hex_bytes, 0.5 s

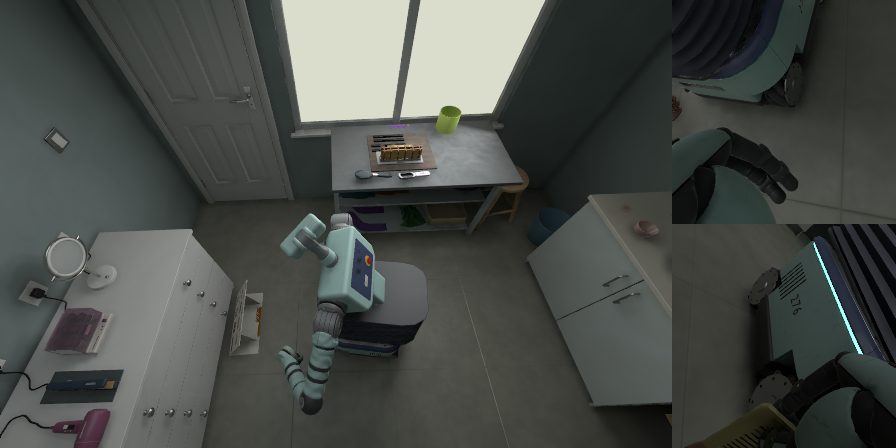R -72 1816 854, -1 99 -11, 73 -7 -68, 0, tips 13 33 104, 18 44 105, 4 46 105. L -278 1646 224, -30 87 -40, -56 -50 -66, 30, tips 13 -18 104, 18 -60 105, 3 -61 105. Base. Camera 1996, -3 82 57, 100 4 0

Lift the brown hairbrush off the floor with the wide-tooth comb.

8117C57EC800800800FFF8008008008008008008008008008008008008008008009E7800800800800800800800800800800800800
